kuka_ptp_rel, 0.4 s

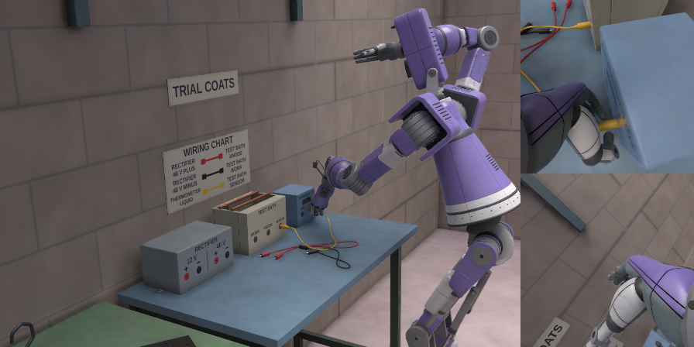R joints 35 142 46 135 -97 56 -1, 389 -89 681, 77 61 -17, 61 -79 -6, 96, tips 15 -12 123, 21 106 124, 4 106 125, -13 107 122. L joints 70 -3 -59 61 18 -89 158, 579 -49 42, 43 -42 -80, 7 -87 50, 13, tips 17 -27 106, 18 -67 107, 7 -43 74, -10 -40 66. Torso joints 466. Base. Camera -595 2048 784, 55 -80 -23, -83 -56 -5

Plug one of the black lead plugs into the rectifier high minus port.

R: PTP_REL {A1 -0.07, A2 0.08, A3 0.01, A4 0.02, A5 -0.05, A6 -0.01, A7 0.10}
L: PTP_REL {A1 -2.29, A2 4.83, A3 -1.43, A4 13.84, A5 -1.41, A6 -7.70, A7 4.25}
L: SET_middle({middle_x -0.6, middle_y 0.0, middle_z 0.1})
